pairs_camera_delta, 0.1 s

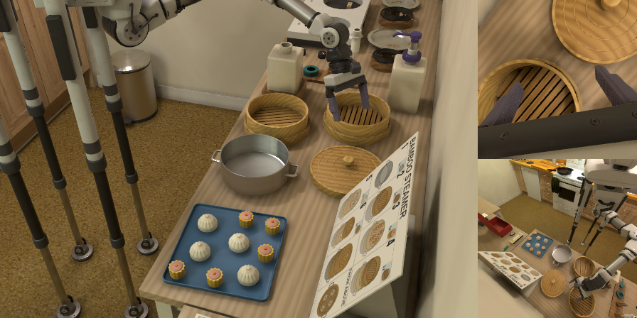R 330 -141 1507, 27 93 26, -84 36 -40, 102. Base. Camera 972, -3 -77 -64

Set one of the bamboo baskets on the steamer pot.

position x=-14 y=+7 z=+9 rotation rx=-0.4 ry=-5.3 rz=-4.8 grip=-32 | base forward=+0 left=+0 turn_left=+0.0
